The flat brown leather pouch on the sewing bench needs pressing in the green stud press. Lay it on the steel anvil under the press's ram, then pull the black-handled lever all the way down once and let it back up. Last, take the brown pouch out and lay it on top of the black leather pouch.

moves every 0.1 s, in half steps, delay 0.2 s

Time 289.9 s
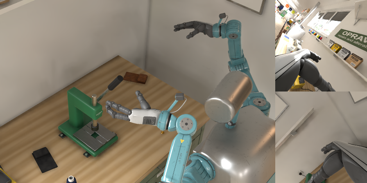C541 R563757646410514460463521591096t515488623i521606624m504606625e640813658 L501733506440502580580506559096t515512623i521394624m504394625e536783431

hold
R497510508499502494500t500505501i500495501m500495500
R490528520498504489500
R481550536500508480500m500495500
R473570547498512472500t500505501i500497501m500499500
R470582555499514467500t500501500i500499500m500499500
R468588558500512466500i500501500
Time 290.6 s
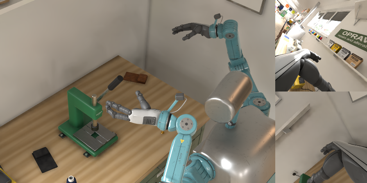C541 R560767653410526464471526592092t515494624i521600626m504601625e640814658 L501733506440502580580506559096t515512623i521394624m504394625e536783431

R466590560500512466500t500498500i500501500
R468590558502512467500
R466590557504512471500
R467590555504512471500
R467592555506510472500
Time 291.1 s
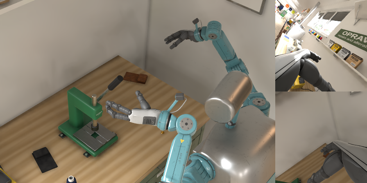C541 R551792669419552474490531595093t515493624i521600626m504601625e638818658 L501733506440502580580506559096t515512623i521394624m504394625e536783431

R467592555507510473500
R469592556506510475500
R469592556508510476500
R470594555509508477500e478512494
R470594555511508478500e476512492
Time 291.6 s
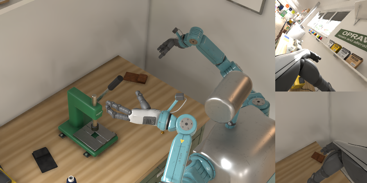C541 R543817684432572484505527596092t515493625i521600626m504601625e631822656 L501733506440502580580506559096t515512623i521394624m504394625e536783431

R470592555511510481500
R469594556513510482500
R469594556515508483500
R470596555513508485500
R471594550515510486500
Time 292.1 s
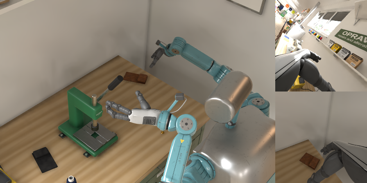C541 R536843699446584496516515598092t515493625i521600626m504601625e623826653 L501733506440502580580506559096t515512623i521394624m504394625e536783431

R470590548515510489500
R475576538513508492500
R482560524511506495500
R489534512508504499500
R495514504
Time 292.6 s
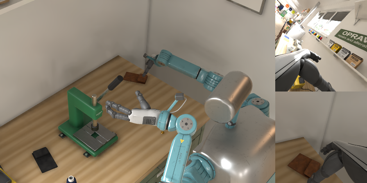C541 R530864711455589510524502597092t515493625i521600626m504601625e610830646 L501733506440502580580506559096t515512623i521394624m504394625e536783431

hold
R500500500500500500500
hold
Ri500501500
R497508500t500504500i500496500m500495500
R492524501i500496500
R490538503t500504500m500495500
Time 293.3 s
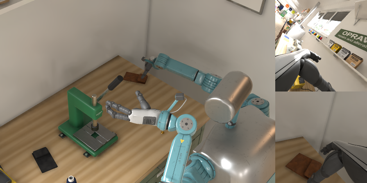C541 R529866711455589512524500597092t515493625i521601626m504600625e609830645 L501733506440502580580506559096t515512623i521394624m504394625e536783431

R490544503t500503499i500498499
R493544502t500504500i500498500m500498500
R494540501500502500500t500514501i500491501m500494500
R497526500t500503500i500498500m500499500
Rt500496499i500502499m500502500
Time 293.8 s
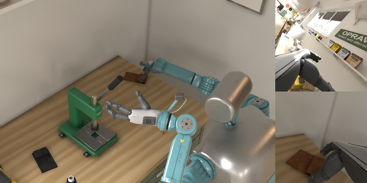C541 R527876712455589511524500597079t515501625i521594626m504594625e604832641 L501733506440502580580506559096t515512623i521394624m504394625e536783431

Rt500493499i500504499
Rm500503500
Rt500501500i500499500m499500500
Rt500506500i500494500m500495500 Lt500494501i500506501m500506500
Lt500489501i500511501m500512500
R500502500t500506500i500495500m500495500 Lt500489501i500512501m500512500
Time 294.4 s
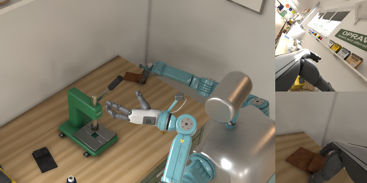C541 R527878712455589512525500597075t515502624i521592625m504593625e603833641 L501733506440502580580506559096t515510624i521396625m504395625e536783431

Rt500505500i500495500m499495500 Lt500495500i500504500m500505500
Rt500505500i500495500m499495500 Lt500498500
Rt499500500i500495500m499500500 Lt500490501i500506501m500503500
Rt500508500i500495500m500497500 Lt500497500i500502500m500503500
Rt501525497i500485499m500492499 Lt500494500i500503500
